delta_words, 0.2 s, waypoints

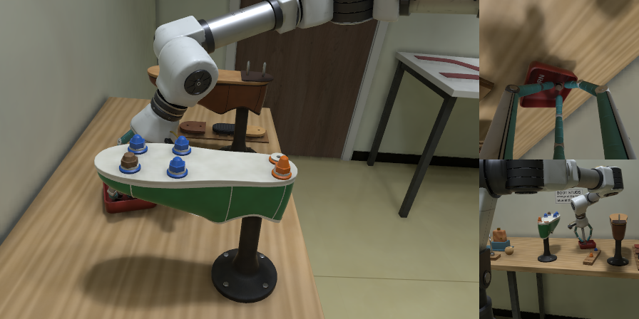R -198 446 596, -46 89 3, -87 -44 -21, 26, tips 0 -20 200, 17 9 200, -17 10 199. Camera 477, 5 51 86, 100 -9 0

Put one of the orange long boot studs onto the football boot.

R right 7 up 28 tipaway 0t500500500i500500500m500500500
